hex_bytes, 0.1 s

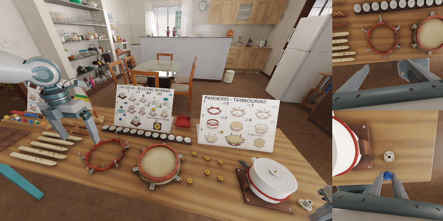R 535 549 131, 0 100 0, 92 0 -40, 29. L -338 349 333, 0 100 0, 99 0 -15, 128. Base. Camera 586, 0 55 83, 100 0 0

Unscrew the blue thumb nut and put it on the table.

801803835800800800FFF800800800800800800000800800800
